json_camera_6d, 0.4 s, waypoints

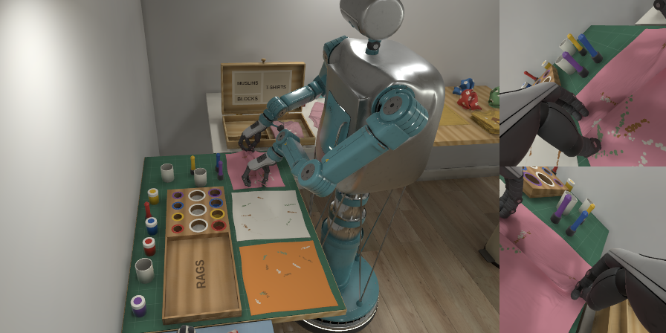R 5 -72 1635, -4 81 59, -99 6 -15, 0, tips 11 53 117, 20 38 120, 4 65 123. L 26 60 1486, -5 81 59, 99 -6 15, 43, tips 15 -17 125, 21 -73 126, 4 -77 126. Base. Camera 1696, 4 -81 -59
{"right": {"position": [0.005, -0.072, 1.635], "rotation": [0.155, 0.583, -0.797, -0.987, 0.060, -0.148], "gripper": 0.000, "thumb": [0.011, 0.053, 0.117], "index": [0.020, 0.038, 0.120], "middle": [0.004, 0.065, 0.123]}, "left": {"position": [0.026, 0.060, 1.486], "rotation": [-0.157, -0.585, 0.796, 0.987, -0.055, 0.154], "gripper": 0.043, "thumb": [0.015, -0.017, 0.125], "index": [0.021, -0.073, 0.126], "middle": [0.004, -0.077, 0.126]}, "base": [0.000, 0.000, 0.000]}

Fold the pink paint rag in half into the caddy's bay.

{"right": {"position": [0.005, -0.072, 1.635], "rotation": [0.155, 0.583, -0.797, -0.987, 0.060, -0.148], "gripper": 0.000, "thumb": [0.020, 0.073, 0.105], "index": [0.018, 0.023, 0.111], "middle": [0.004, 0.059, 0.121]}, "left": {"position": [0.027, 0.062, 1.487], "rotation": [-0.157, -0.584, 0.796, 0.987, -0.061, 0.150], "gripper": 0.020, "thumb": [0.017, -0.037, 0.121], "index": [0.020, -0.056, 0.122], "middle": [0.005, -0.068, 0.124]}, "base": [0.000, 0.000, 0.000]}
